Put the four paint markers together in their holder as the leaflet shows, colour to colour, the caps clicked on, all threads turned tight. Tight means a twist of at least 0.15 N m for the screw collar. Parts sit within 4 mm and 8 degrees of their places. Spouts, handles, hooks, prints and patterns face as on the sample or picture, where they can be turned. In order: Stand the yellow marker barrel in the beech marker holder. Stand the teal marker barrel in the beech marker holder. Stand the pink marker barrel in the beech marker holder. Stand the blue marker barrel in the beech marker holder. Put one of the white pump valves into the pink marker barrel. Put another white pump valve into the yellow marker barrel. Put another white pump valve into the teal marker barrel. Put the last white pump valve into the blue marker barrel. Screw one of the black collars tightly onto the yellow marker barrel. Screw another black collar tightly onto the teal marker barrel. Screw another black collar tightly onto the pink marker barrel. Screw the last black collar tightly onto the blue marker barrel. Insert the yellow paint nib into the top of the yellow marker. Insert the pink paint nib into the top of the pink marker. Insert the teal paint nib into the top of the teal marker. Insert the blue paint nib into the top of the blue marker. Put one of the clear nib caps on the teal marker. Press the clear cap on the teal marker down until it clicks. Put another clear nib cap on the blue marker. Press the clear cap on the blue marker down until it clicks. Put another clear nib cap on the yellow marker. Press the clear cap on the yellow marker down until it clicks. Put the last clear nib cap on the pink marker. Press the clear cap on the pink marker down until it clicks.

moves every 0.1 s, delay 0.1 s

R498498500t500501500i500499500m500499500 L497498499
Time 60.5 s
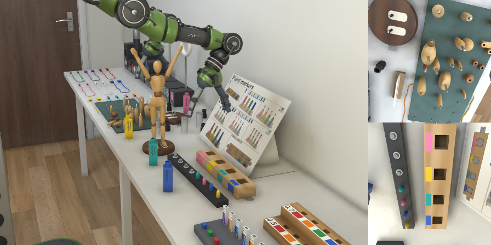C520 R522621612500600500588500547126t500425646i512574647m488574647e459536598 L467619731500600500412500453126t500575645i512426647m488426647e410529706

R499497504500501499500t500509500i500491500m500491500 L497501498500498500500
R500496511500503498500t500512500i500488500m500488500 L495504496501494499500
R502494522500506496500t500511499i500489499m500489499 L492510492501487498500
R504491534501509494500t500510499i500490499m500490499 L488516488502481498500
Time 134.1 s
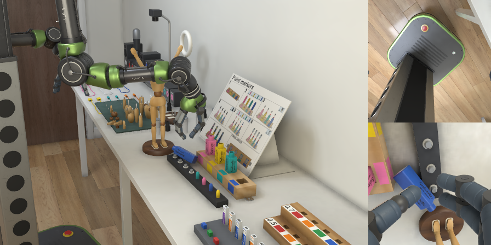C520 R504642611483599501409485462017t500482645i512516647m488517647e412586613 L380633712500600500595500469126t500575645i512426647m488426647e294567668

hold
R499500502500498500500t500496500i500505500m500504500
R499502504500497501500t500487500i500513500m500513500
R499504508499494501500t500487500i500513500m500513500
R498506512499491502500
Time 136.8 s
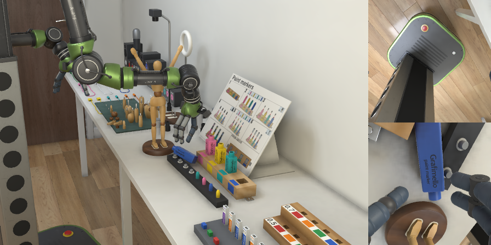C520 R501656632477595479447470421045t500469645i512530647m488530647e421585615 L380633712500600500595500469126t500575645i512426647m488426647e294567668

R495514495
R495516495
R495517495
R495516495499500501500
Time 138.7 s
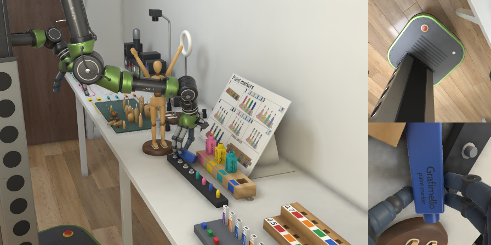C520 R499665629476595478448468420028t500477645i512522646m488522646e421585615 L380633712500600500595500469126t500575645i512426647m488426647e294567668

Rm500491498
hold
hold
R499497500m500490497
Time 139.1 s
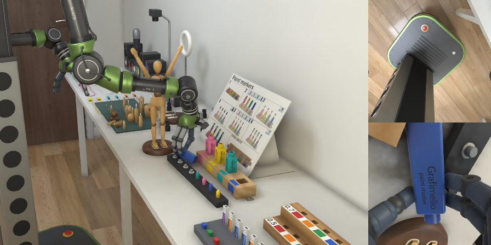C520 R499665629476595478448468420025t500479644i512521646m488521646e421585615 L380633712500600500595500469126t500575645i512426647m488426647e294567668

R499493500
R499488500
R499483500
R499478500
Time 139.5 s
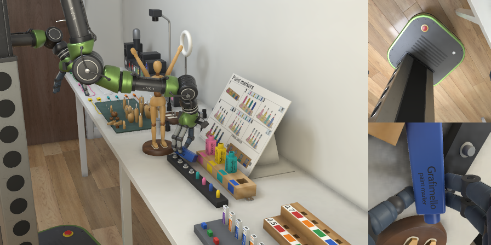C520 R499663629476595478448468420025t500479644i512521646m488521646e420585615 L380633712500600500595500469126t500575645i512426647m488426647e294567668

R499476500
R499476500
R499478500
R500481499
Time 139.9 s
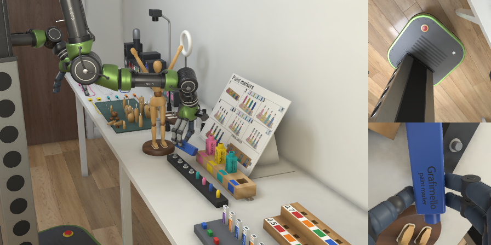C520 R499657629476595478448469420025t500479644i512521646m488521646e419585615 L380633712500600500595500469126t500575645i512426647m488426647e294567668

R500486499
R500491499
hold
R499498500
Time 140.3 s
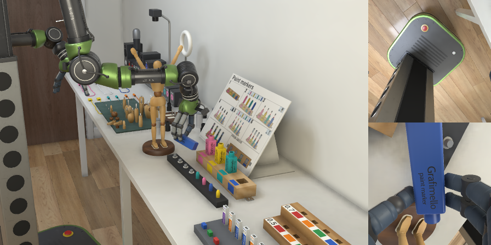C520 R499652629476595478448468420025t500479644i512521646m488521646e418585615 L380633712500600500595500469126t500575645i512426647m488426647e294567668

hold
hold
R499499493501500499500
R500498483502500497500
R500496470503500495500
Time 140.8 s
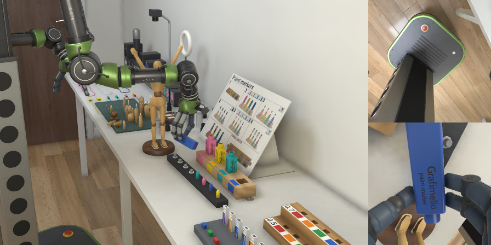C520 R499651629476595478448469420025t500479644i512521646m488521646e418585615 L380633712500600500595500469126t500575645i512426647m488426647e294567668

R500494458504501493500
R498494446504501491500
R498494437505502490500
R497495432504502490500
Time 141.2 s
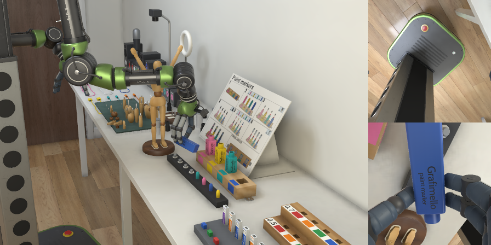C520 R499650615484597483445477420025t500479644i512521646m488521646e412586613 L380633712500600500595500469126t500575645i512426647m488426647e294567668

R498497430504502490500
R497499430503502490500
R497503430502502490500
R497506430502503490500
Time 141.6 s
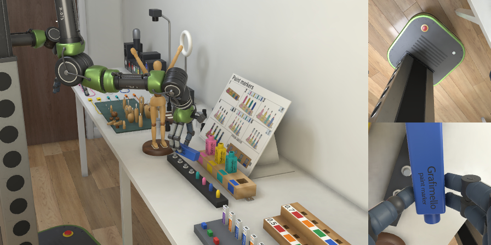C520 R499649595493599488442486420025t500479644i512521646m488521646e410586612 L380633712500600500595500469126t500575645i512426647m488426647e294567668

R498510431502503490500
R498515432502502489500
R499520436501502489500
R499525445500502489500
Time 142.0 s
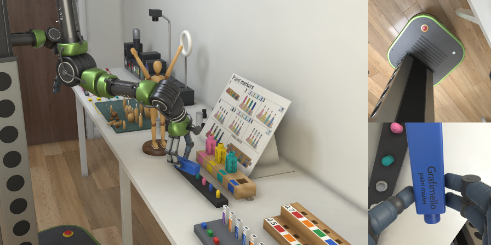C520 R498652573504600491438496421025t500479644i512521646m488521646e413585609 L380633712500600500595500469126t500575645i512426647m488426647e294567668

R499528456500502490500
R499527471
R499524484500501496500
R500519494499500498500
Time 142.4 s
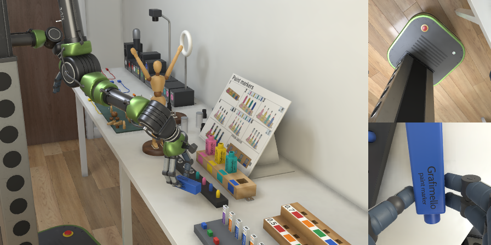C520 R498662556515598492437504423025t500479644i512521646m488521646e418584603 L380633712500600500595500469126t500575645i512426647m488426647e294567668

R499516499
R499514501
R499512501
R500508501
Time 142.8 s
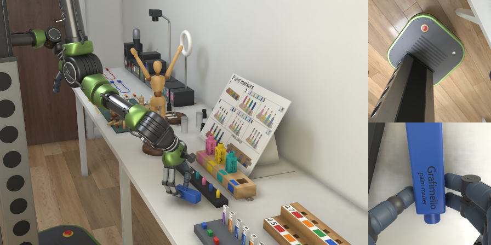C520 R498668555517598491437504422025t500479644i512521646m488521646e419584602 L380633712500600500595500469126t500575645i512426647m488426647e294567668

R500504500
hold
hold
hold
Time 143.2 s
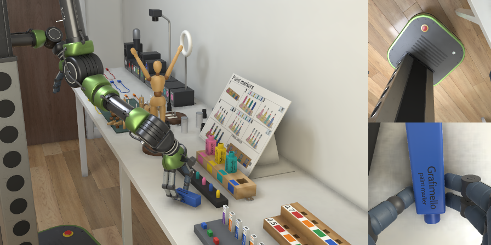C520 R498670555517598491437504422025t500479644i512521646m488521646e419584601 L380633712500600500595500469126t500575645i512426647m488426647e294567668

hold
hold
hold
R499498501
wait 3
Rt500507498i500493498m500492497
Rt500502499i500498499m500497499
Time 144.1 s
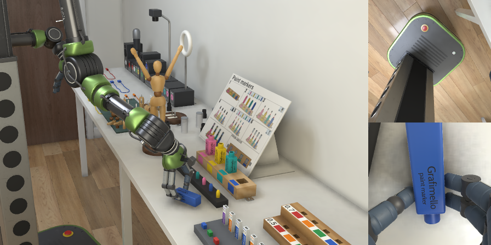C520 R498669555517598491437504422025t500479644i512521646m488521646e419584602 L380633712500600500595500469126t500575645i512426647m488426647e294567668

Rt500499500i500501500m500501500
Rt500498500i500502500m500502500
Rt500497500i500503500m500504500
Rt500496500i500504500m500504500
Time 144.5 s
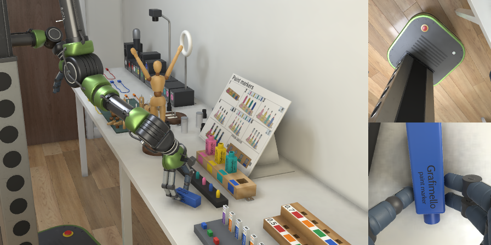C520 R498669556517598491437504422029t500477644i512523646m488522646e419584602 L380633712500600500595500469126t500575645i512426647m488426647e294567668

Rt500493500i500507500m500507500
Rt500494501
hold
Rt500498501
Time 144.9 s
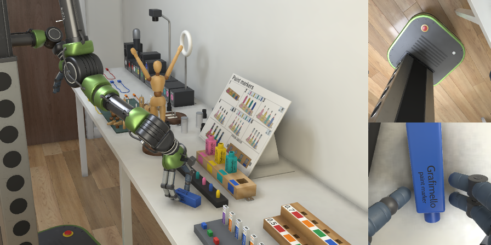C520 R498669556517598491437504422041t500470645i512529646m488529646e419584602 L380633712500600500595500469126t500575645i512426647m488426647e294567668

hold
Rt500499500
Rm500501501
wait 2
R500491500
R500481500500499500500
R500470501499494500500
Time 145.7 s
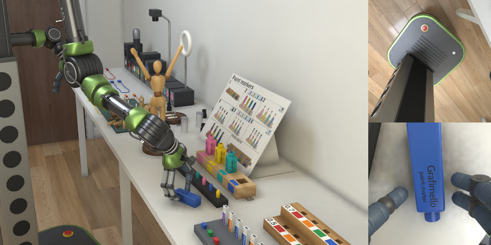C520 R499667555517598491437504422046t500468646i512530646m488531647e419584602 L380633712500600500595500469126t500575645i512426647m488426647e294567668

R500465501497488501500
R500469501493478502500
R501477501491471503500
R502487501489465503500
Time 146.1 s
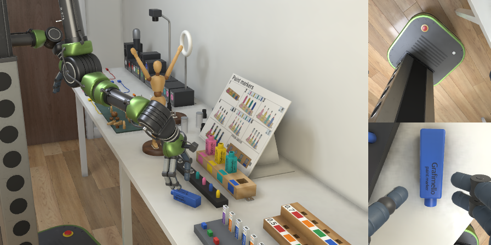C520 R499658556517598489449500414046t500468646i512530646m488531647e418584603 L380633712500600500595500469126t500575645i512426647m488426647e294567668

R502493501489463503500
R502497500489462503500
R501499500490462503500
R501500501491463503500
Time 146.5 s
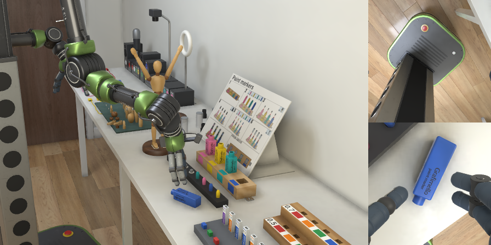C520 R500656555520597484494485401046t500468646i512530646m488531647e422584601 L380633712500600500595500469126t500575645i512426647m488426647e294567668

R500500501491463503500
R500499500491462503500
R500499500492462503500
R500499499492462503500
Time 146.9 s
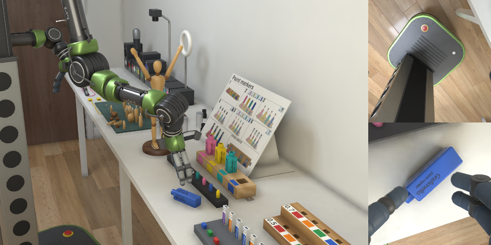C520 R500656555523596484530477407046t500468646i512530646m488531647e424583600 L380633712500600500595500469126t500575645i512426647m488426647e294567668

R500498499493462503500
R499498499493461504500
R499497499494461504500
R499496499494461505500
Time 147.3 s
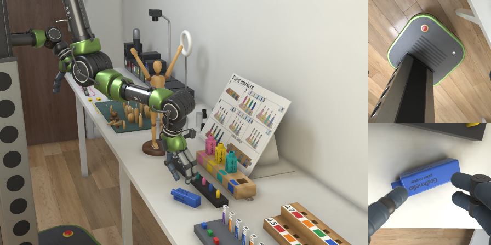C520 R500656555526596487566472431046t500468646i512530646m488531647e427582599 L380633712500600500595500469126t500575645i512426647m488426647e294567668

R499495499494462505500
R499495499494462505500
R499494500495461506500
R498492500496461507500
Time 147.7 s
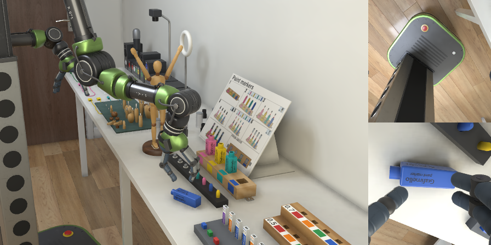C520 R500655555526596492590473467046t500468646i512530646m488531647e429582599 L380633712500600500595500469126t500575645i512426647m488426647e294567668

R498491500496461507500
R498490501496461508500
R498489501496461508500
R499488502496462509500
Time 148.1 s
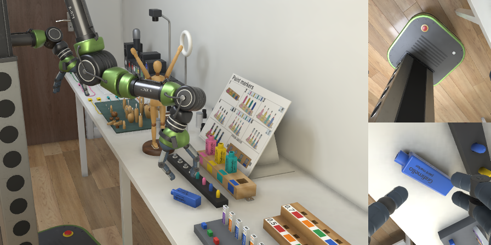C520 R499652555520598498597480510046t500468646i512530646m488531647e431582599 L380633712500600500595500469126t500575645i512426647m488426647e294567668

R499488502496462509500
R498490502497462510500
R498494502497462510500
R498501502497465510500
